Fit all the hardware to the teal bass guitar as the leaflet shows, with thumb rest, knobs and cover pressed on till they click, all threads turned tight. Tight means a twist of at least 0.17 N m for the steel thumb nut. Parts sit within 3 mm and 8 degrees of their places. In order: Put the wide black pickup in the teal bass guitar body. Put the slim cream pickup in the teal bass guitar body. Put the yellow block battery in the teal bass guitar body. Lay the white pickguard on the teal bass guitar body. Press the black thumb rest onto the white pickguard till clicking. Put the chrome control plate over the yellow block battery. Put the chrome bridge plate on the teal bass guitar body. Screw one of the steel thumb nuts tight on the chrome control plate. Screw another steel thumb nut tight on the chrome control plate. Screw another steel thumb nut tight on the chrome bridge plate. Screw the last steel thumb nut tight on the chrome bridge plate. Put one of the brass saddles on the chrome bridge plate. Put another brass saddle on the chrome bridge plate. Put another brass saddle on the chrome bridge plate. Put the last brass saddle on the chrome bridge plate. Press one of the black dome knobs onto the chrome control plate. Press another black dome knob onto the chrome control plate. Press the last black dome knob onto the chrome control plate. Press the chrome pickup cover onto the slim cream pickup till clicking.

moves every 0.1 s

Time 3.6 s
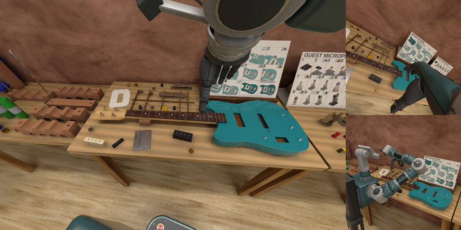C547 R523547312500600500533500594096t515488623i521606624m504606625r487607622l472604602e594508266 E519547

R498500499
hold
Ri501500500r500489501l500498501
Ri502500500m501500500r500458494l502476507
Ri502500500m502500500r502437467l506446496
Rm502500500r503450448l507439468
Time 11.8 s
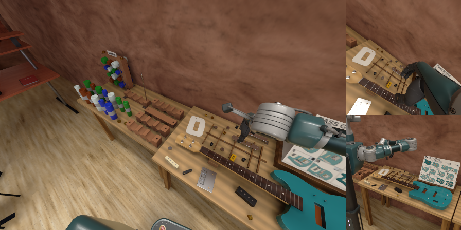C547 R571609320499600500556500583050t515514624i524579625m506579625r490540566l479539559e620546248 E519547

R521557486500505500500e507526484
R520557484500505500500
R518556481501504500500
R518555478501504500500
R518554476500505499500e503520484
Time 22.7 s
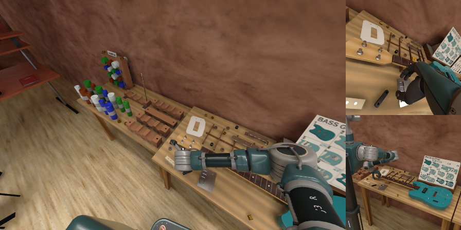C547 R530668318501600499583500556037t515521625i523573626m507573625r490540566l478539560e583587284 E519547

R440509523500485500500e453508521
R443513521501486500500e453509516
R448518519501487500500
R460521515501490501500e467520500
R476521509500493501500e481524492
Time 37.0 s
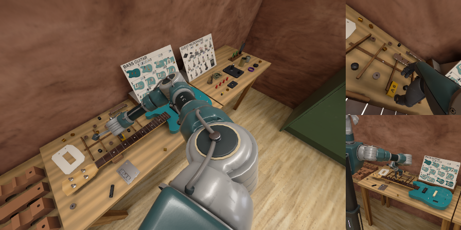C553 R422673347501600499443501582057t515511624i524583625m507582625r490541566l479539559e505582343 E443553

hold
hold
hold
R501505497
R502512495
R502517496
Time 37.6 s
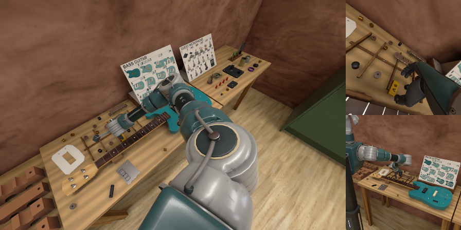C553 R422676346501600499443501582057t515511624i524583625m507582625r490541566l479539559e504584343 E443553

R501518498
R500519498
R500518498
R501514498
R501509499500499500500
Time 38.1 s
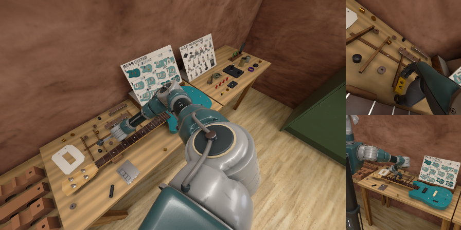C553 R422686346501600499443501582057t515511624i524583625m507582625r490541566l479539559e502589340 E443553

R501505499
hold
hold
Rt500504500i500497500m500497500
Rt500507500i500491500m500492500
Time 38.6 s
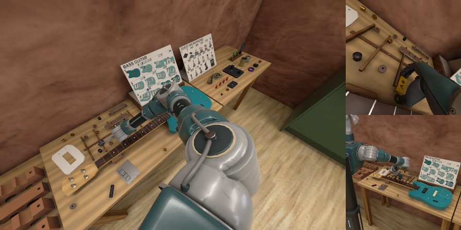C553 R422687346501600499442501582053t515513624i524581625m507581625r490541566l479539559e502590339 E443553

Rt500506500i500493500m500495500
R500499499t500505500i500495500m500495500
Rt500501500i499500500m499500500
Rt501508499i499496499m500496499r500500499l500500499
Rt501516497i499493499m500493498r500500497l501500497
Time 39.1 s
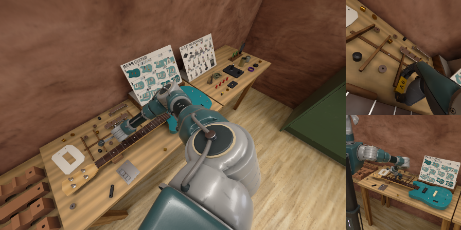C553 R422687346501600499442501582045t515516624i523576625m506576625r490541566l478539559e502590339 E443553

Rt501520496i500490498m500491497
Rr500500497l501501497
Rt501520496i499488498m499489497r500500497l501501497
Rr500500497
Rm500490498r500500497l500500498
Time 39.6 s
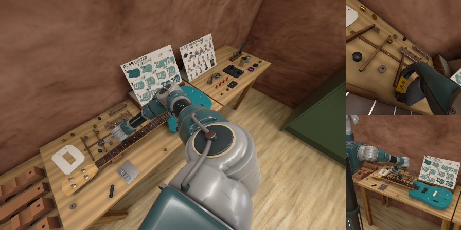C553 R422687346501600499442501582043t515517624i523575625m506575625r490540561l480540554e502590339 E443553

hold
R500498499i499490499m500490498r500501497l500500498
R500492499
R501484499e502490506
R503474500500501500500i499489498r499501498l500501499e505484509
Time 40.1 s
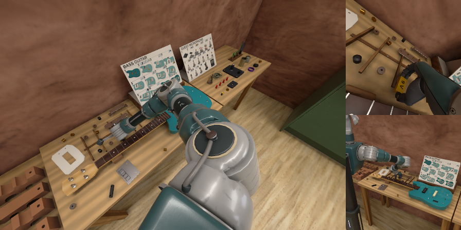C553 R422682346501600499442501582043t515518624i523575626m507575625r491541557l479540552e503588340 E443553

R507467502500503500500
R519461508500506500500
R533460514500510500500r500501499l500501499
R545467518500514500500
R552476520500516499500e540479509
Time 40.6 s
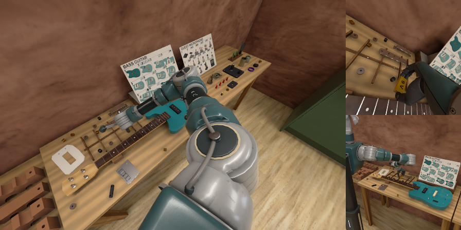C553 R437664353500600499457501590043t515517624i523575625m507575625r490543556l478542551e517578347 E443553

R555485522500518499500
R555491523500518500500
R557497523500518500500
R558499523500518499500
R559500523500518499500
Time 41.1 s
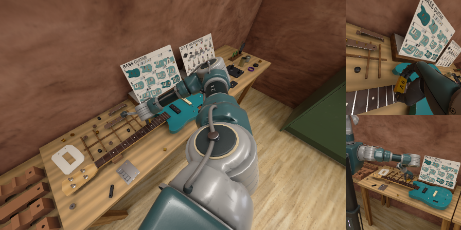C553 R468661365501600499490501599043t515517624i523575625m507575625r490543556l478542550e538570347 E443553

R558499523500518500500
R557499523500518500500
R557499523500518499500
R557499524501518499500
R557499523501518500500
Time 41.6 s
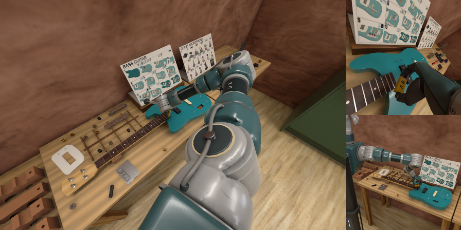C553 R495660377501600499520500598043t515517624i523575625m507575625r490543556l478542550e555562343 E443553

R558499523500518500500
R558499523500519500500
R558501523500519500500
R557502523500518499500
R557504523500517499500
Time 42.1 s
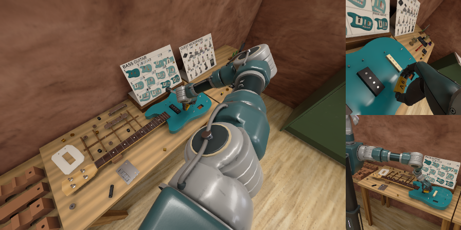C553 R529661392501600499554500584043t515517624i523575625m507575625r490543556l478542550e565556339 E443553

R556506522501517500500
R553509521501517500500
R547511518501515499500
R533513512500510499500
R519513506500506500500
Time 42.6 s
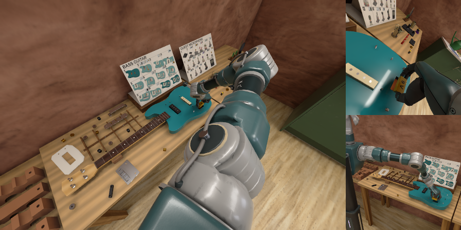C553 R552667401501600499574500568043t515517624i523575625m507575625r490543556l478542550e565556339 E443553

R507508502
hold
R500499498
hold
hold
hold
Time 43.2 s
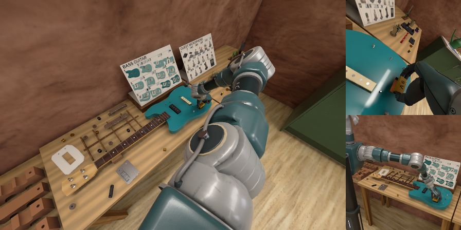C553 R553669402500600499574500567043t515517624i523575625m507575625r490543556l478542550e564558339 E443553

R500504501501500500500
R500509502502500501500
R499509501
R500505500
R500504499
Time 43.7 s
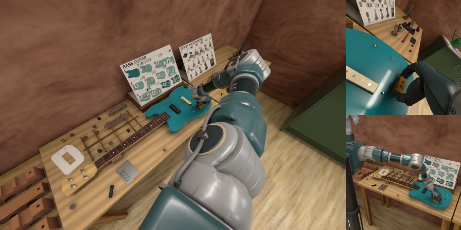C553 R553673403500600501574500567043t515517624i523575625m507575625r490543556l478542550e562560340 E443553

R500504498
R500502498
R500501498
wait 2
Rt501510499i500495499m500495499
Rt500501500i500500501m500499500
Rt500499500i500501500m500501500
Rt500499500i500502500m500502500
Rt500498500i500502500m500502500
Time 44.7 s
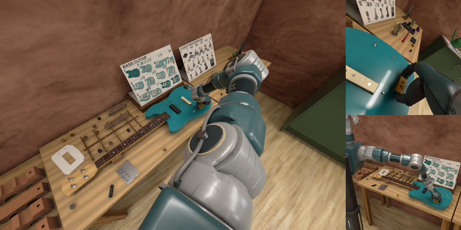C553 R553674403500600501574499567046t515515624i524577626m507577625r490543556l478542550e561561341 E443553

Rt500498500i500503500m500503500
Rt500495500i500506500m500506500r500500503l500499503
Rt500495500i500507500m500506501r500499503
Rt500495500m499506501r500498507l501498506
Rr500499504l500499503
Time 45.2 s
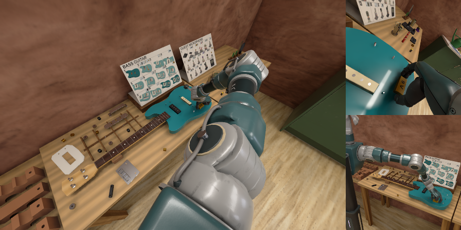C553 R553674403500600501574499567056t515511624i524583626m507581625r490541560l478540554e561561341 E443553

R500495498i500500499r500500504
R500485498t500501500i500498500r500500502l500500502
R494481493498500502500t500503500i499500500m500499500r500499504l501499504
R483486483494500505500t501509500i500497500m500494499r500499502l501500502
R480496481493500505500t500501500i500499500m500498500r500500502l501500502
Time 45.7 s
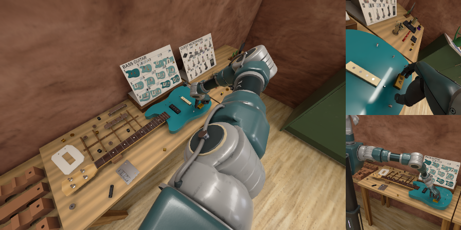C553 R548668399495600496574506567052t515515624i523582625m506581625r490540565l479539559e564557339 E443553

R489503489l500500501
R496509496
R500512499500500501500
R501514499
R500518498m501501500
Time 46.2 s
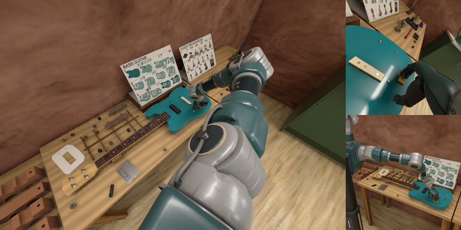C553 R547671399494600495574508566054t515511624i523580625m506580625r490541566l478539560e563558341 E443553

R499521497
Rm501503501
Rt501503501i500504500
hold
Rt501504501m501504501
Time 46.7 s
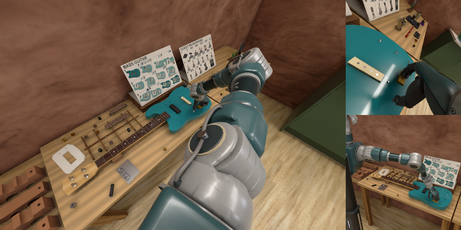C553 R548671400491599493574511566056t515509624i523581625m506580625r490541566l478539560e563559342 E443553

R497521495t501505501i501504500
R497523495t501505502i501504501m501505502
R497525495t501506502
Rt501507502m500505502
Rm500505501
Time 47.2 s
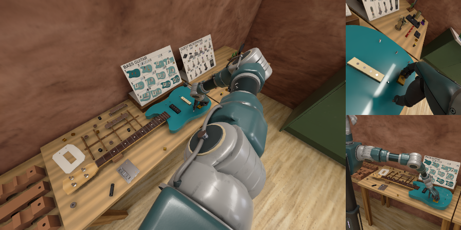C553 R548671401490599493574512566058t514509625i524584626m507581625r490541566l478539560e563559343 E443553

Rt501508501i500501500
Rm500505501
R496517494t502509501i500500499
R497502494t502510500
R498492496i500499500
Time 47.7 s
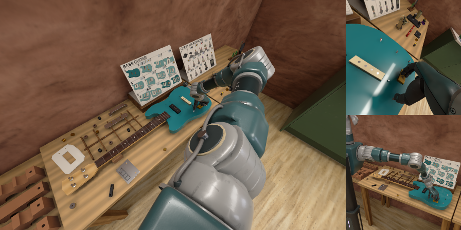C553 R547670398491599491574512566055t516515625i524583625m507586626r490541566l478539560e564558340 E443553

R499486498i500499500
R498482497t499498499i500498500m500497499
R499483496t499494500
R500488498t499494500m500497499
R501495499
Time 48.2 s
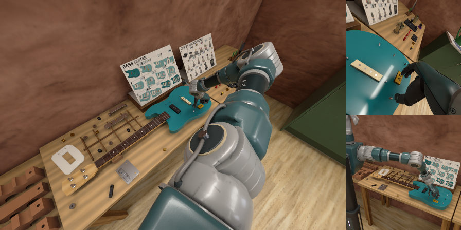C553 R547664397494600494574509567054t515513625i524582625m507583625r490541566l478539560e567554338 E443553

hold
hold
hold
R502501500501500499500t500505500i500494500m500495500
R503502502502500498500t500511500i500489500m500489500
R504503503502500498500t500512500i500488500m500488500
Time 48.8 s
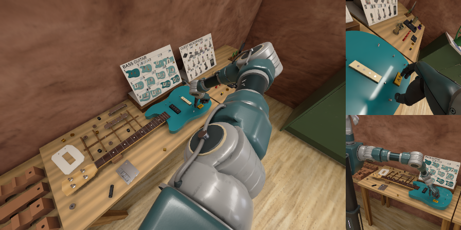C553 R548664398495600495574507567045t515517625i524576625m507577625r490541566l478539560e566554338 E443553

R504504503502500498500t500511500i500488500m500488500
R505504502502500497500t500511500i500490500m500489500
R505503502502500497500t501512497i499494499m499494498r500500499l500500499
R505502503502500498500t500501500i500499500m500499500r500499500l501500500
R504503503502500498500t500501499i500499500m500499500
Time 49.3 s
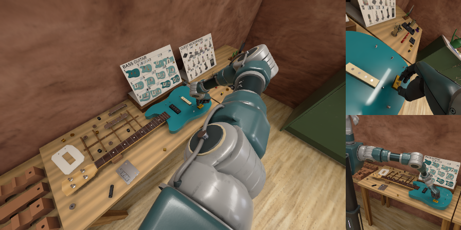C553 R551666400500600498574501567015t516533623i524563625m506564624r490540566l479539559e565556339 E443553

R504503503502500498500t501518493i499490497m500490497r500500498l500500499
R504503503503500498500t499500500i500499500m500499500r500501500l499500500
R505503502503500498500t500506498i499497499m500497499r500500499l500500499
R504504501502500498500t502514494i499492497m499493497r500500498l501501498
R502506500t500499501i500501500m500500501r500500501l501500500
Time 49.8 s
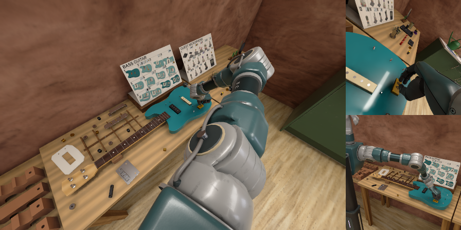C553 R553668403503600502574496567000t516543620i523556623m506557623r490540565l479539558e563558340 E443553

R501507499t499489504i501506502m500505502l500500501
R500507499
R500506499m500503501l500500501
R500506498
R500507498
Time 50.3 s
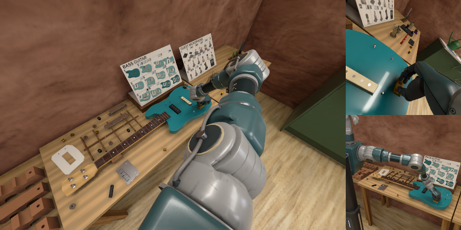C553 R553672403504600503574495567014t515533624i524562625m506562625r490540566l479539559e562561340 E443553

R500510498
R500511498
R500511499t500498501
R500512498
R500513498m500502501
